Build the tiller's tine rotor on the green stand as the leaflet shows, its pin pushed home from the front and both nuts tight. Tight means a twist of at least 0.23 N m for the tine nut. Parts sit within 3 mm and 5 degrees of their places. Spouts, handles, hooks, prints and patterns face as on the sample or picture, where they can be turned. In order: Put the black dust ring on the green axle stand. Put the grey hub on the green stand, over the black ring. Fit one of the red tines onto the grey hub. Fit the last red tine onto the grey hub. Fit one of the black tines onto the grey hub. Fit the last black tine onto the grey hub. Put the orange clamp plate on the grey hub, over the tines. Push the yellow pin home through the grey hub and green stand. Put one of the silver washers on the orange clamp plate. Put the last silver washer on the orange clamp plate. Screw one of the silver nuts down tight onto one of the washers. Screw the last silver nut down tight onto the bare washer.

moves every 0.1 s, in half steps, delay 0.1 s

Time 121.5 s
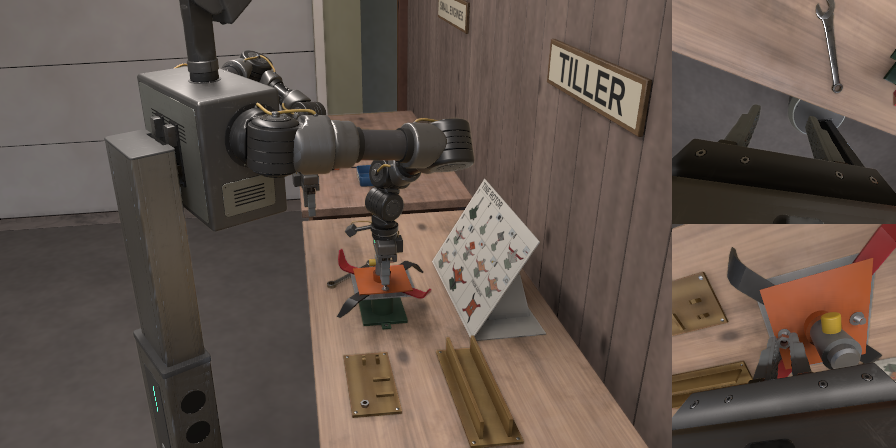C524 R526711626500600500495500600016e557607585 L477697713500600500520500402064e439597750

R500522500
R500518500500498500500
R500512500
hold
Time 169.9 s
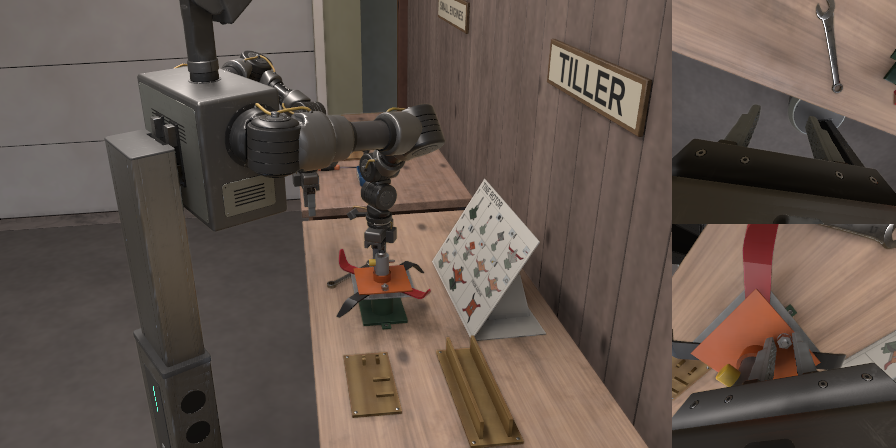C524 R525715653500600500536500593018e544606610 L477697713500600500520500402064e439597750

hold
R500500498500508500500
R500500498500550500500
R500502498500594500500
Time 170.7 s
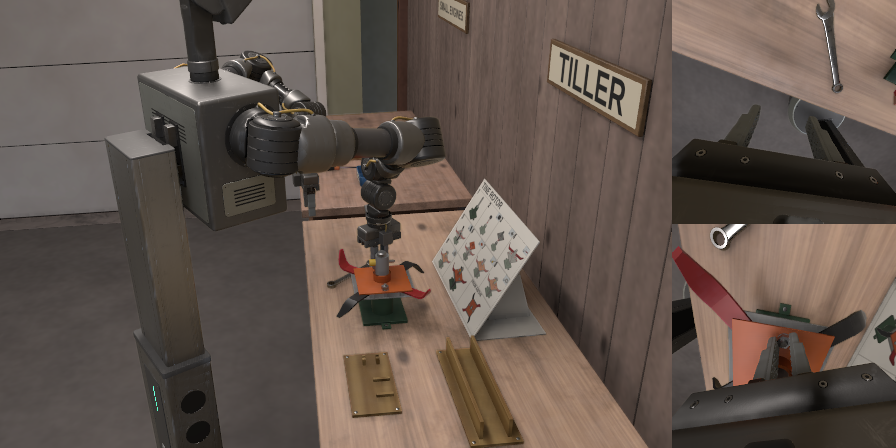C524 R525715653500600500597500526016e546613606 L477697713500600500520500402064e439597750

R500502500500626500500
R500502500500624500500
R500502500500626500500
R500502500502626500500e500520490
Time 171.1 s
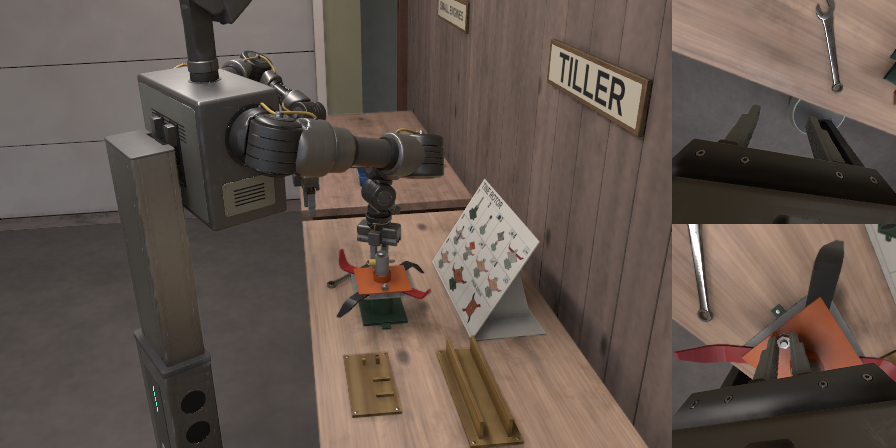C524 R525715653500600499582500443016e545620602 L477697713500600500520500402064e439597750

R500502500502626500500e501510494
R500502500500624500500e502498498
R500502498500624500500e500504498
R500502498500618500500e500500500
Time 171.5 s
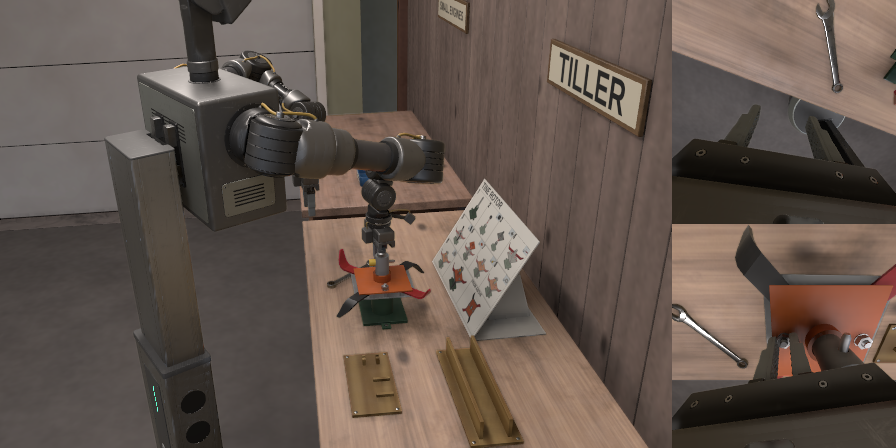C524 R525715653500600500508500400016e546621602 L477697713500600500520500402064e439597750

R500502498500600500500
R500502498500574500500e500500500
R500500498500540500500
R500500498500516500500
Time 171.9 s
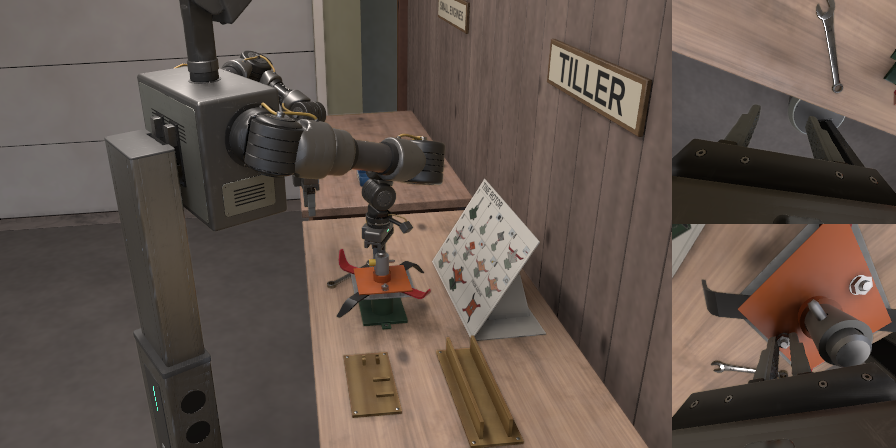C524 R525715653500600500457500410016e546622602 L477697713500600500520500402064e439597750

hold
hold
R500502498500524500500
R498502498500548500500e500500500
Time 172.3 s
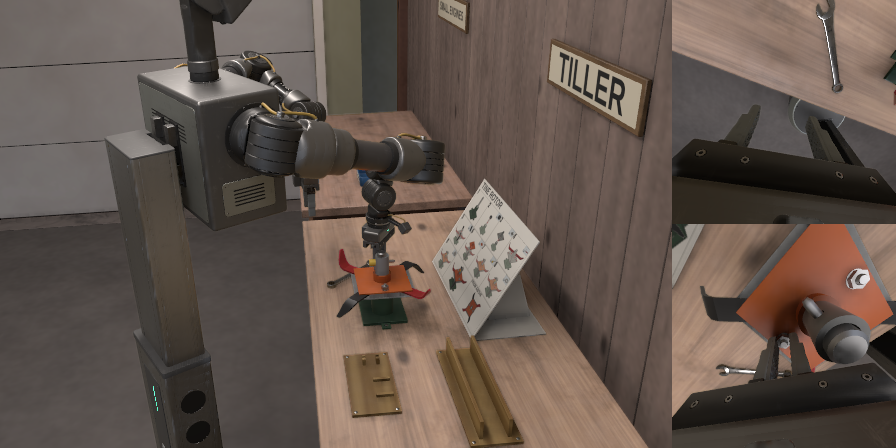C524 R525715653500600500453500412016e546621602 L477697713500600500520500402064e439597750

R498502498500564500500e500496502
R496502499500570500500
R496502499500568500500e498504500
R495502497500564500500e499496504
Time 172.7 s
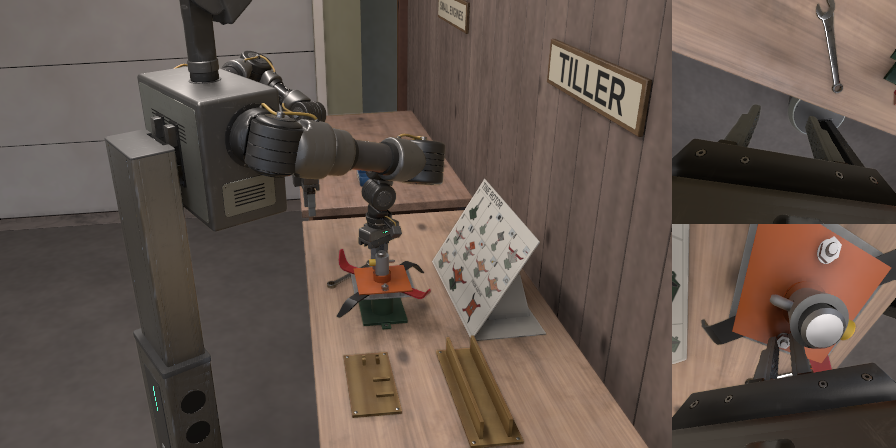C524 R525716653500600500419500441016e546622602 L477697713500600500520500402064e439597750

R493502497500552500500
R493502497500542500500
R493502497500526502500
hold
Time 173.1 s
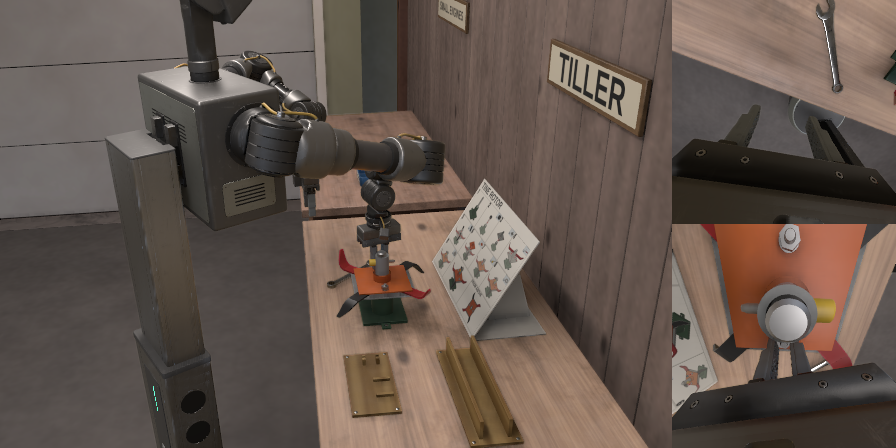C524 R525716653501600500404501471016e546622602 L477697714500600500520500402064e439597750

hold
R495502497498498502500
R498502498498494502500
hold
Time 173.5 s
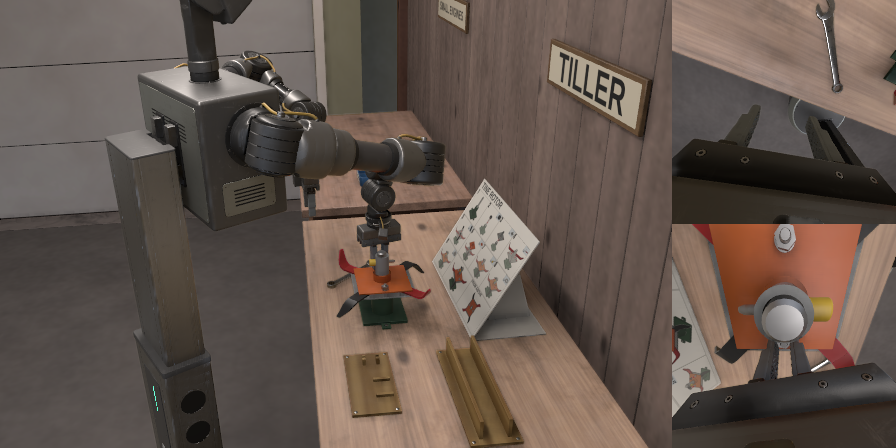C524 R525716653501600500404501471017e546622601 L477697713500600500520500402064e439597750

hold
hold
R498502498500498500500
R498502498500496500500
hold
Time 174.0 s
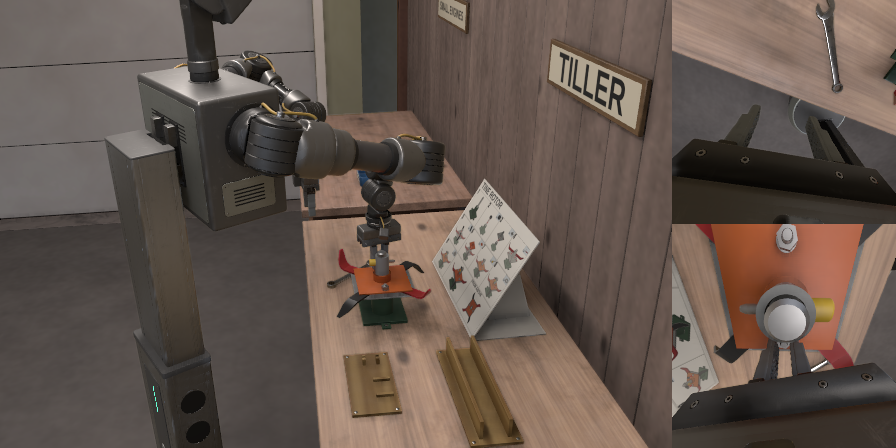C524 R525716653501600500405501469016e545622602 L477697713500600500520500402064e439597750

hold
R500500500500500500500
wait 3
R500500500500500500510
R500500500500500500508
hold
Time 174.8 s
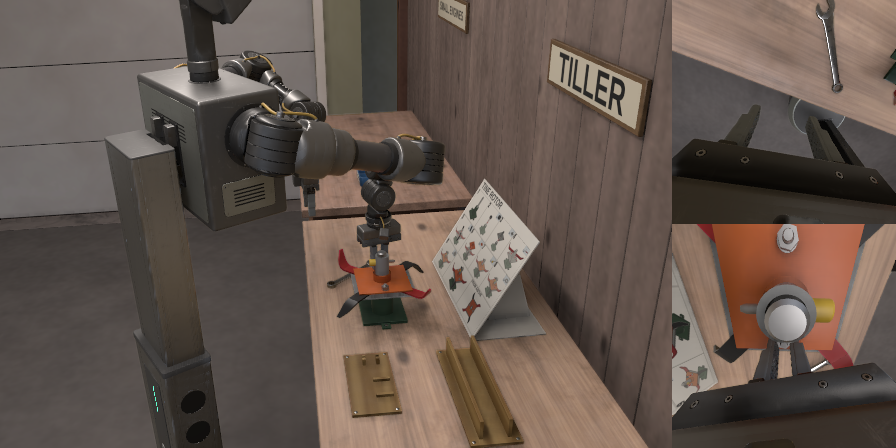C524 R525716653500600500405501468017e545622602 L477697713500600500520500402064e439597750

hold
R500498500
R500486498e505484503
R500470498500498500500e508464509
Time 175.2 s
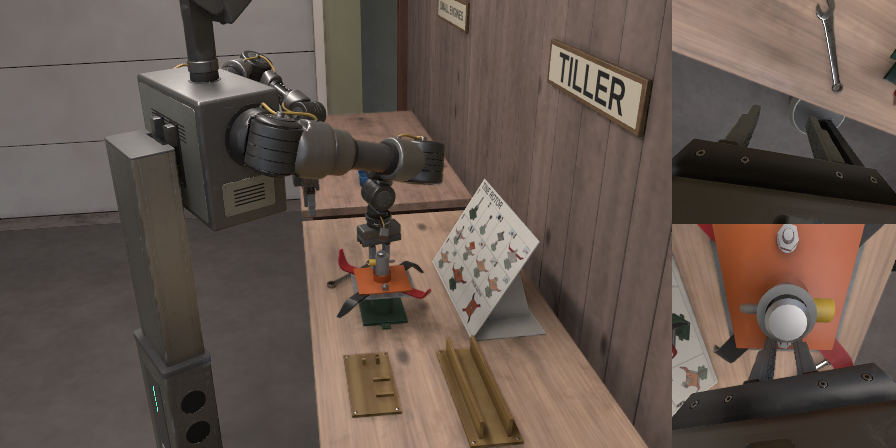C524 R525715653500600500405501468024e545622602 L477697713500600500520500402064e439597750

R500448498e512448508
R498430500500500500540e513438505
R498408502500500500540e513410512
R499394504498500502540e509390514
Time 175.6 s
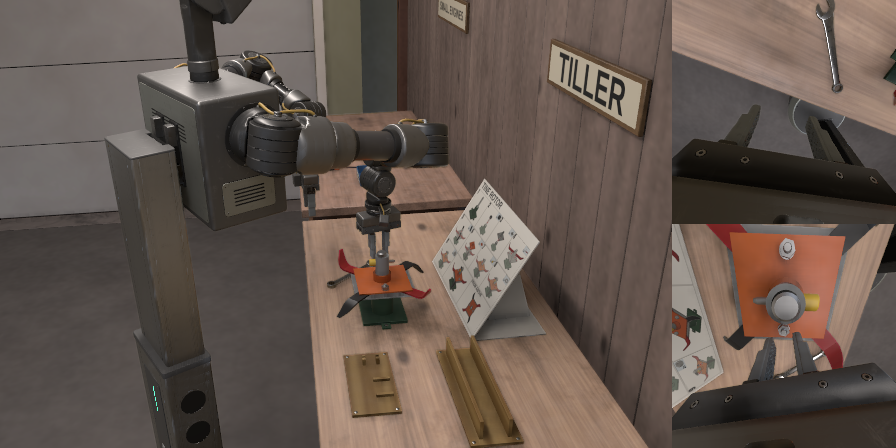C524 R525704653501600500405501468032e548612603 L477697713500600500520500402064e439597750

R501396504498500502540e506388507
R499406504500500500536e501402504
R498428502500500500500e498420500
R500446500e493440504
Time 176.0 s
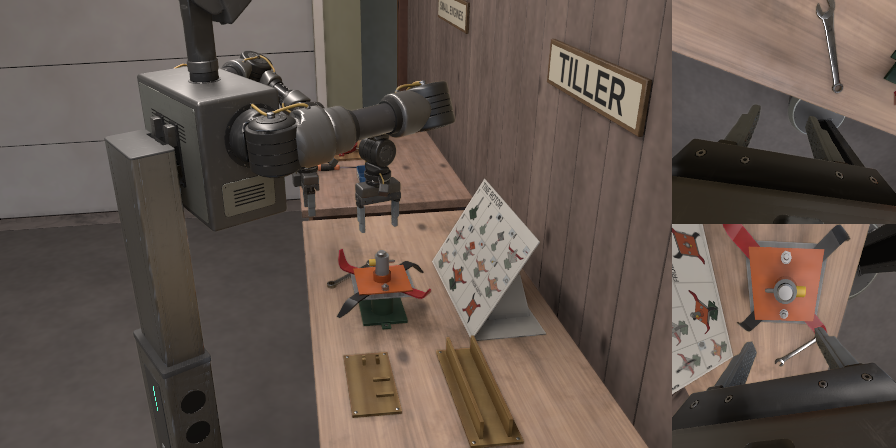C524 R525684654501600500405501468089e549591604 L477697713500600500520500402064e439597750

R502468500
hold
hold
hold
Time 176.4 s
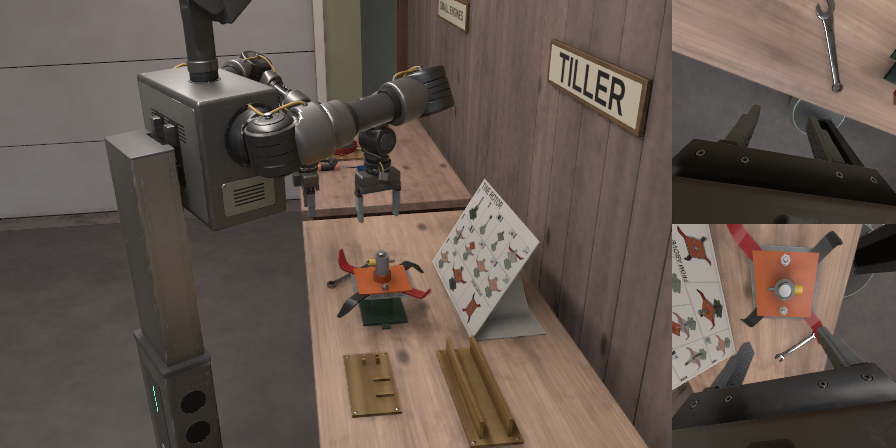C524 R525678654500600500405500468090e549583604 L477697713500600500520500402064e439597750

hold
hold
hold
hold
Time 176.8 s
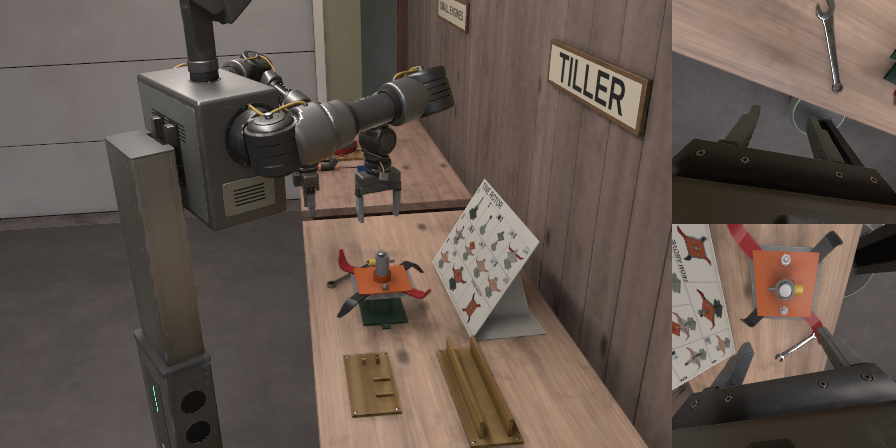C524 R525678654500600500405500468090e549583604 L477697713500600500520500402064e439597750

hold
hold
hold
hold
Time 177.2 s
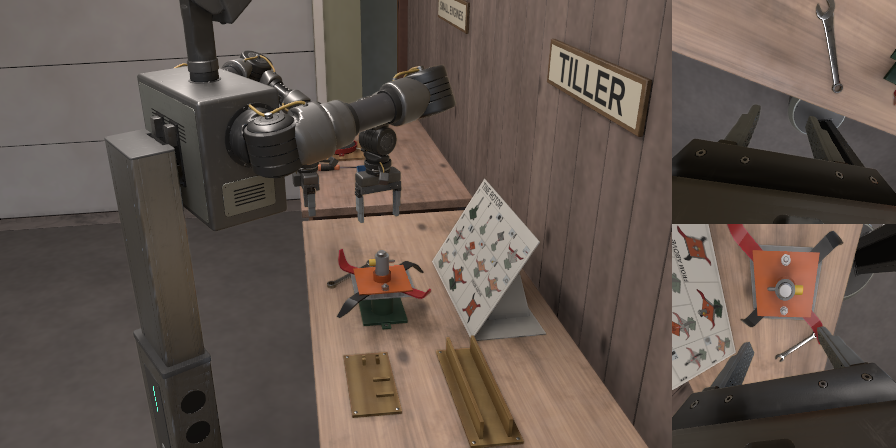C524 R525678654500600500405500468090e549583604 L477697713500600500520500402064e439597750

done
